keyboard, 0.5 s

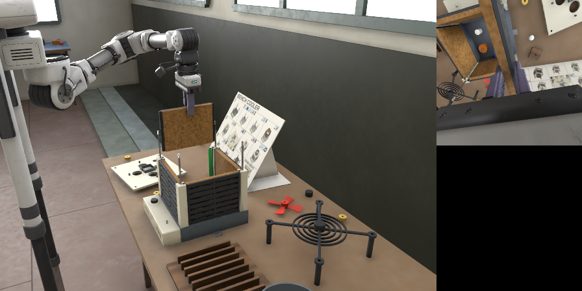R -102 385 1187, 0 100 0, -42 0 91, 17. Base. Camera 725, -1 40 92, 100 2 0

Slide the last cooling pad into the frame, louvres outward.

> a2 f11 w3 x9
